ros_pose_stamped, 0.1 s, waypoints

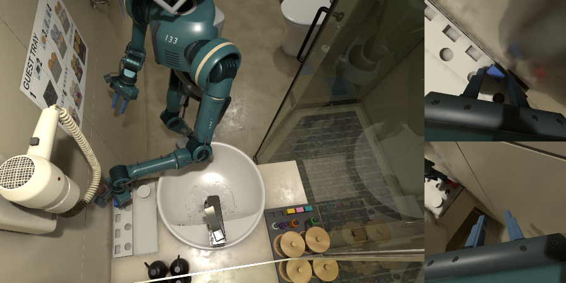R 369 -41 982, 66 14 -74, 20 -98 0, 35. L 590 246 856, 36 -2 -93, -4 -100 1, 44. Base. Camera 458 641 1912, -29 -30 -91, -76 64 3
right_pose: {position: {x: 0.3686, y: -0.0415, z: 0.9819}, orientation: {x: -0.927, y: -0.094, z: -0.361, w: 0.039}}
right_gripper: {position: 0.0352}
left_pose: {position: {x: 0.5896, y: 0.2459, z: 0.8565}, orientation: {x: 0.983, y: -0.018, z: 0.183, w: 0.006}}
left_gripper: {position: 0.0436}
base: {forward: 0.0000, left: 0.0000, turn_left: 0.000}

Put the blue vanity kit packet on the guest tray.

right_pose: {position: {x: 0.3688, y: -0.0415, z: 0.9814}, orientation: {x: -0.928, y: -0.094, z: -0.359, w: 0.040}}
left_pose: {position: {x: 0.5893, y: 0.2462, z: 0.8569}, orientation: {x: 0.983, y: -0.018, z: 0.183, w: 0.006}}
base: {forward: 0.0001, left: -0.0001, turn_left: 0.000}
